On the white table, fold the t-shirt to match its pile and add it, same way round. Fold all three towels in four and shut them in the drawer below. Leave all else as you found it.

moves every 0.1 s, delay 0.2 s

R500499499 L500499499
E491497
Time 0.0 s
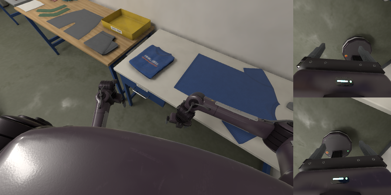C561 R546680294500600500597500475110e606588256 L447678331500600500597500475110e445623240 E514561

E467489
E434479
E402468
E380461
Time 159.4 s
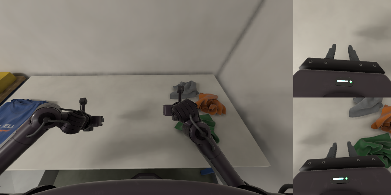C550 R532626329500582557600500500034e581623234 L433640321500586550600500499040e381593235 E500550

B505490500
B502495500
hold
hold
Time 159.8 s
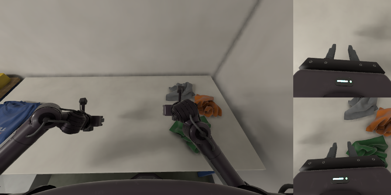C550 R532626329500582557600500500034e580623233 L433640321500586550600500499040e379593235 E500550

hold
hold
hold
hold
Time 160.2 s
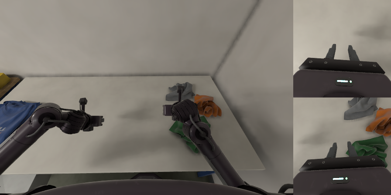C550 R532626329500582557600500500034e581623234 L433640321500586550600500499040e380594235 E500550

hold
hold
E486502
E459503
E428505
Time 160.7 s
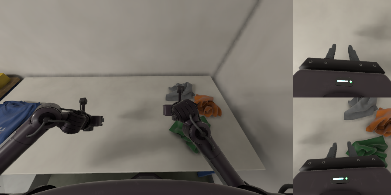C550 R532626329500582557600500500034e581623234 L433640321500586550600500499040e380594235 E500550

E409507
E409507
E431505
hold
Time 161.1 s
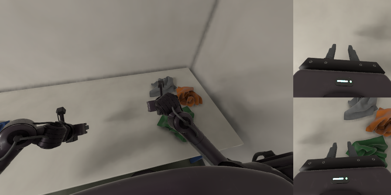C552 R495625335481582554594500534034e573622262 L404639293483586547594500534040e384593194 E480551

hold
hold
hold
hold
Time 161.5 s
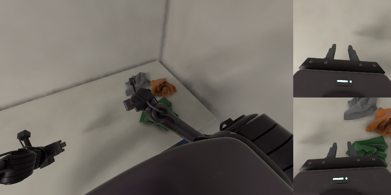C552 R480625333474582551589500546034e568622272 L396639280477586545589500546040e390593179 E472552

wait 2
R501498500 L501497499
R501492500e498493500 L501492499e500494501
R501485499e499485500 L501485500e501486501
R501479499e499480500 L501479500e500481502
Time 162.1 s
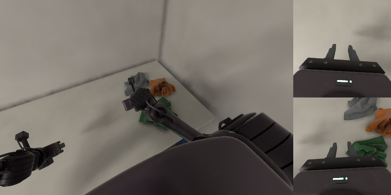C552 R480625333473582551589500546034e567622272 L396639280477586545589500546040e390593179 E472552

R502474499e496480501 L501474499e498479504
R502474499e496481501 L501474499e498480504
R501479499e498481500 L501478500e499481503
R501481500e499480500 L501481500e500482501
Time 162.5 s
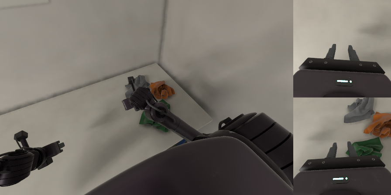C552 R480623333473582551589500546034e567622272 L396637280477586545589500546040e389592180 E472552

R501480500e499480500 L501480499e501481501
R501480499e499480499 L501479499e500481501
R501480499e499480499 L501479499e500481501
R502480499e499480500 L501480499e500481501
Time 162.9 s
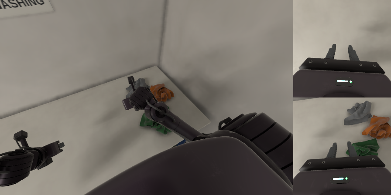C552 R480624333473582551589500547034e567622272 L396637280477586545589500546040e389592180 E472552

R502483500e501480499 L502483499e501481499
R501490500e502484498 L501490500e502485498
L501496500e502494499
Le501501501
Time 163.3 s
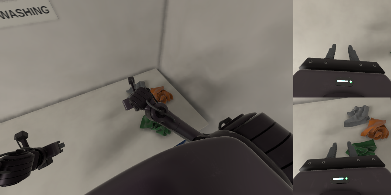C552 R480625333473582551589500546034e567622272 L396639280476586545589500546040e390593179 E472552

hold
hold
hold
hold
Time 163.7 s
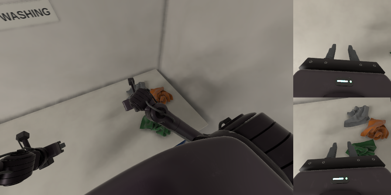C552 R480625333473582551589500547034e568622272 L396639280477586545589500546040e390593179 E472552

Re496502496
Re494503493
R503501501500500500506 L505501501
R510506510 L519507510500501499500e496504516
R518511519499500500500 L533513520500502499500e495508529
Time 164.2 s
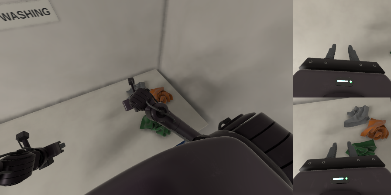C552 R480625333473582551589500546034e566623270 L396639280476586545589500546040e390593179 E472552

R522514523 L539515525500503499500e504519534
R522514524499500499500 L540516525500503498500e514527532
R521513523 L539516523500503498500e518528529
R521512522 L539515522500503498500e519524527
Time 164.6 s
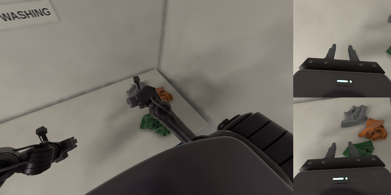C552 R487631342474583549588500547040e560625257 L410645289480587545590499543040e392601192 E472552

R521513522499500500500 L539515523500503498500e520521525
R521513522 L539515524500503498500e520518523
R521513523500500499500 L539516523500502498500e516513522
R521513523500500499500 L539516523501502498500e510507523
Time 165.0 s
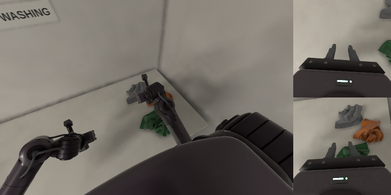C552 R496637352474584548588501547040e546626250 L427653299484588545592496539040e401611204 E472552

R521513522499500499500 L539516523501503498500e507504526
R519512521 L538515522500503498500e508502529
R515508516 L539517520500503498500
R512505511499500500500 L540519517500503498500
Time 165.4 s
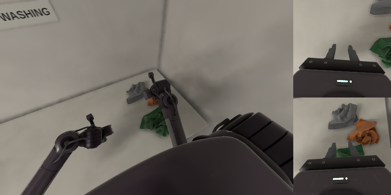C552 R505643362475585547588500547040e536625253 L444660309488588546593494536040e406613215 E472552

R511503509 L539519515500504498500
R510503509500500499500 L539518515500504497500
R510503510500500499500e502500514 L539519515500503497500
R510504510499500499500 L539519515500503498500
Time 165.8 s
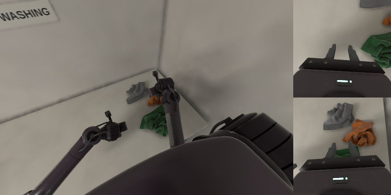C552 R510646367475585546588501548040e532625256 L461669317493589545595492531040e411614226 E472552

R510503510 L540519516500504498500
R510503509 L540519516499504497500e525498527
R509503508499500500500 L539519515499503497500
R508503507 L535517513500503497500
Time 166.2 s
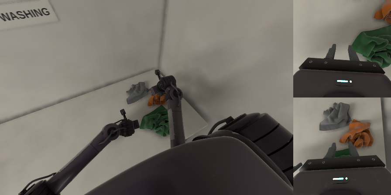C552 R514648372476586545588500548040e531625261 L479678324498589545596489526040e422613238 E472552

R504501504 L520510507
L505502501
R499498498
hold
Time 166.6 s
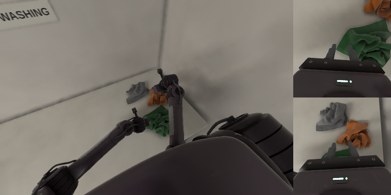C552 R517649375475587544588501548040e529624263 L490684329502590544596487523040e429613243 E472552

hold
hold
hold
R498499499
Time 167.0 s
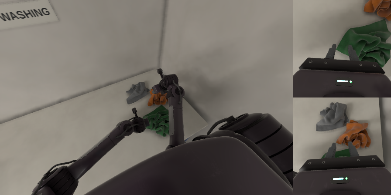C552 R517649375476586544588501548040e530624264 L490684329502590544596486523040e429613243 E472552

R498499498 L499499498
hold
hold
L500501499
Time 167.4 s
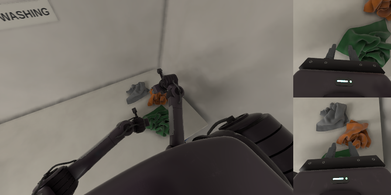C552 R517649375476586544588501548040e530624264 L490684329502590544596486523040e429613243 E472552

L500507499
L499513500
L499515500
L499515500
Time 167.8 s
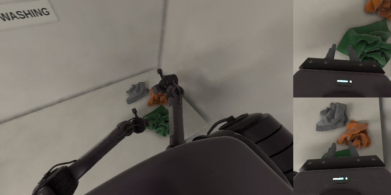C552 R517649375476586544588501548040e530624264 L490686329502590544596486523040e429613243 E472552

L499516500
L499515500
L500508499
L500502499500500500490
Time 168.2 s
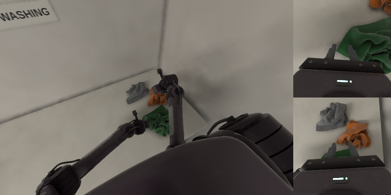C552 R517649375476586544588501548040e530624264 L490694330502590544596486523040e432613244 E472552

L500502499
L502501499500500500490
L503501500
L502502500499500501490
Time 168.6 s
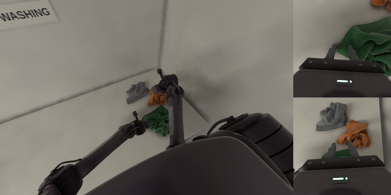C552 R517649375476586544588501548040e530624264 L491695331503590544596486523035e433613245 E472552

L502501499500500501490
L503501499500500501490
L503502499
L503502499
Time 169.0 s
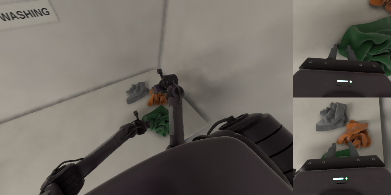C552 R517649375476586544588501548040e530624264 L492695331502589545596486523030e434613245 E472552

L501502499499500500490
L503502499500500500490
L501502499500500501495
L500502498499500501495
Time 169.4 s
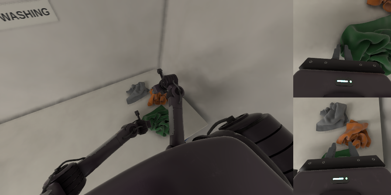C552 R517649375476586544588501548040e530624264 L494694331503590544596485523010e435613246 E472552

hold
hold
hold
L494493496500500501490e492498501
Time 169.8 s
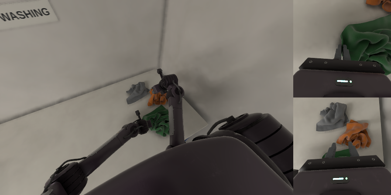C552 R517649375476586544588501548040e530624264 L495694331503590544596486523005e436613246 E472552

L491484494
L490478495500500500500
L492478495
L495486496
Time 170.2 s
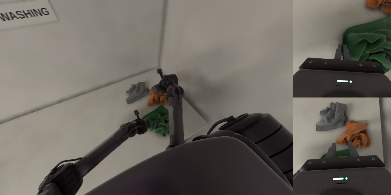C552 R517649375476587544588501548040e530624264 L492689330503590544596486523004e431612244 E472552

hold
hold
hold
L499499499
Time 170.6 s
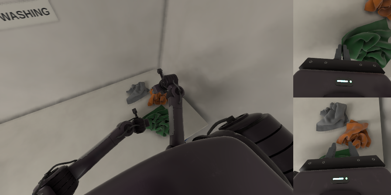C552 R517649375476586544588501548040e530624264 L491685329502590544596486523004e429613243 E472552

L497499499500501500500
L490497500500507502500
L482494501500513503500
L477494502500515503500
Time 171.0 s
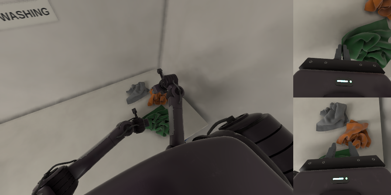C552 R517649375476586544588501548040e530624264 L488684330504590544598488516004e427612243 E472552

L477494502500516504500
L477493502500516504500e481488505
L477493502500516504500
L478494502500516504500
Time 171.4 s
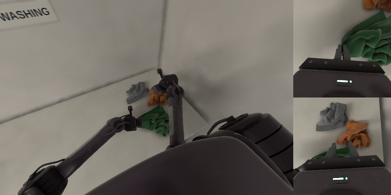C552 R517649375476586544588501548040e530624264 L479682331509590543600493495004e419608244 E472552

L478494502500516504500
L477494501500516504500
L477494501501516503500
L477496498501517502500
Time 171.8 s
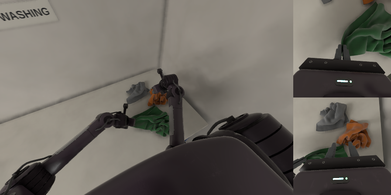C552 R517649375476586544588501548040e530624264 L468680332514591540595499468004e412603245 E472552

L475498494500518501500
L475499493500519500500
L475500493500518500500
L475499493500518500500
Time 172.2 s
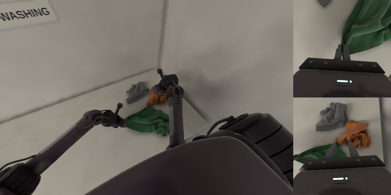C552 R517649375476586544588501548040e530624264 L459679331522591536585500447004e404598243 E472552

L475499493499519500500
L475499493499518500500e491485505
L476499493500518500500e492485505
L475500492500519500500
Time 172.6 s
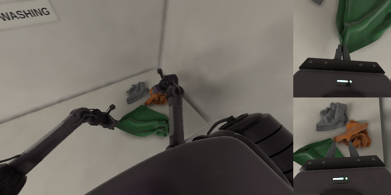C552 R517649375476586544588501548040e530624264 L448679329531591528567500426004e399593243 E472552

L477499493500517500500
L486499495500510500500
L495499497
hold
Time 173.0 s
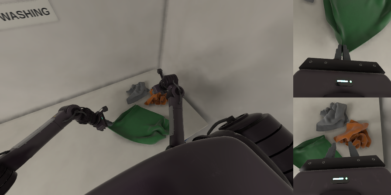C552 R517649375476586544588501548040e530624264 L439679326537591520548500412004e396589244 E472552

hold
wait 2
L501499499500501500500
hold
R499499499500499499500 L500499498
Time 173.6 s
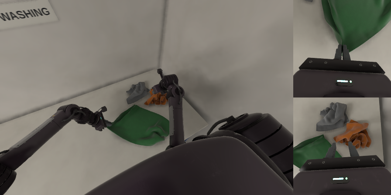C552 R517649375476586544588501548040e530624264 L438679326537591520548500412004e396588245 E472552

R494501497500493496500 L498500496
R489503495501487493500 L497500494
R486504494501484492500 L496499493
R486504494500484492500 L496499492
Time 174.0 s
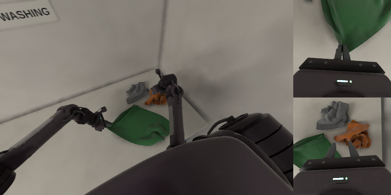C552 R514650374476588542582495556040e532624264 L438679325537591520547500412004e396588244 E472552

R486504495500484492500 L497499493
R486504495500483492500 L496499493
R486504495501483492500 L496499493
R486504494501484493500 L497499493
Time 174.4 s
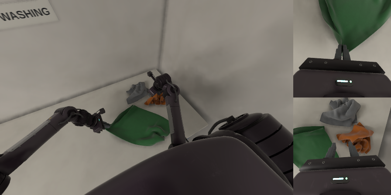C552 R508652372478591536564486575040e535624267 L436679323537591520548500412004e394588241 E472552

R487504494500484493500 L496499493
R487503495500484492500 L496499492
R486504495501484492500 L497499493
R486504495501484492500 L496500493
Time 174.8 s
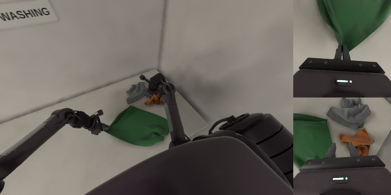C552 R502654370480593531542479588040e536624270 L434679320537591520547500412004e392588238 E472552

R487504495500484492500 L496500493
R487504495500484493500 L497499493
R485506495498484496500 L497499493500500500500
R483509494495484498500 L497499494500499500500
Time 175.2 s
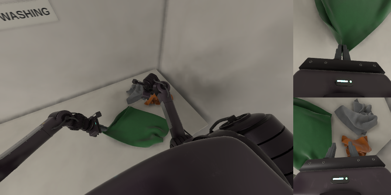C552 R495657369485595527516475596040e538623275 L432679317537591520547500412004e390588236 E472552

R482511493493483499500 L498499494500498500500
R483511493493483500500 L498499494
R483510493494484500500 L498499494500499500500
R483510493494484500500 L499499494500499500500
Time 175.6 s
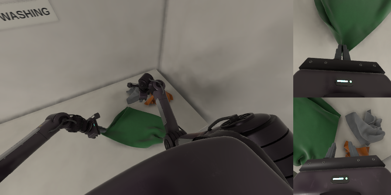C552 R488661366481597514490484598040e530621279 L431679315537591521550500413004e389588233 E472552

R484510493494483500500 L498500493500499500500
R484510493494483499500 L497500493500498500500
R484510493494484499500 L498499494
R484509493494484500500 L499499494500499500500
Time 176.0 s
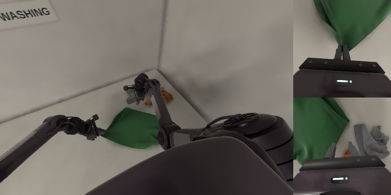C552 R480667364480598500465493593040e524617285 L430679313536591522552500415004e387588230 E472552

R485509493494484500500 L498499494500499500500
R485510494494484499500 L498499494500499500500
R485510494494483499500 L498499494500498500500
R486508494494485500500 L498499494
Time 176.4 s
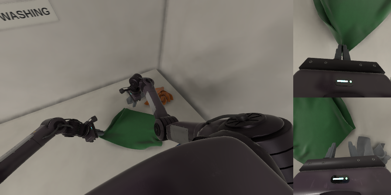C552 R472671361483597485443502582040e521611293 L429679310536591522553500415004e386588227 E472552

R493504495496491500500
R499500497
R501499498
hold
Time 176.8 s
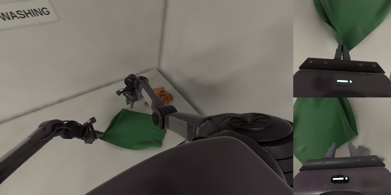C552 R469674360486596477431508572040e520605300 L428679309536591523555500416004e386588226 E472552

hold
hold
hold
R502498498
hold
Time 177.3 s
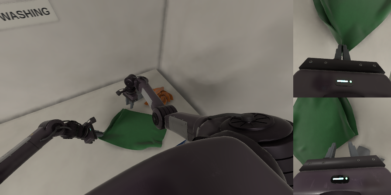C552 R469674360486596477431507572040e520605300 L428679309536591523555500416004e386588226 E472552

hold
hold
R501500499 L501499499
R501504499e500502503 Le499501502
R501508499e500508503 L501498499e497505501
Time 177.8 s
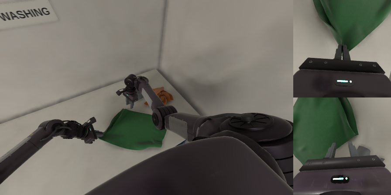C552 R469674360486596477431507572040e520605300 L428679309536591523555500416004e386588226 E472552

R501512498e500512503 Le497508500
R501514499e500513503 Le497510500
R501515499e500514503 L501499499500500500500e497511500
R501515498e500514504 Le497511501
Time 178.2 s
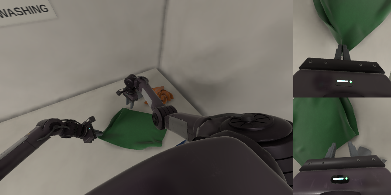C552 R469674360486596477431507572040e520607299 L428674309535591523555500416004e384586225 E472552

R501513498e501512504 L501500499e498509501
R501509499e501508504 Le499507502
R501505499e500504503
Re501500503
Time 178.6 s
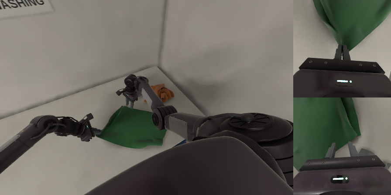C552 R469674360486596477431507572040e520606300 L428668309535591523555500416004e383583224 E472552

hold
hold
L501500499
hold
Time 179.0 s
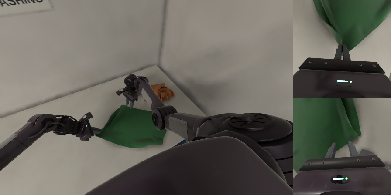C552 R468674360486596477431507572040e520606299 L428666309536591523555500416004e382583224 E472552

R501498499 L501499499
Re499502502 Le500503502
Re497507501 Le499506501
Re496511500 Le498509501
R501498499e494513499 L500498500e498510501
